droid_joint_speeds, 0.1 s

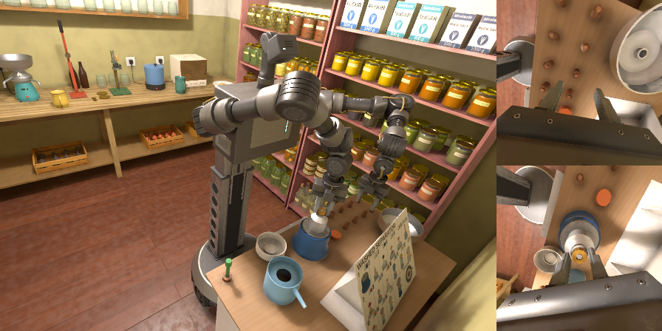R joints 123 -7 -127 104 -43 22 -107, 454 4 1061, 0 0 -100, 80 60 0, 33. L joints 102 41 -116 112 -70 2 75, 481 294 986, 0 0 -100, 100 9 0, 58. Torso joints 814. Base. Camera 817 -680 1685, -64 54 -55, 59 80 11

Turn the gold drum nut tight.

[0.05, -0.03, -0.09, 0.01, 0.14, 0.04, -2.07, 0.70, 0.00, 0.00, 0.00, 0.00, 0.00, -0.01, 0.00, 0.48, 0.003, 0.000, 0.000, 0.00]
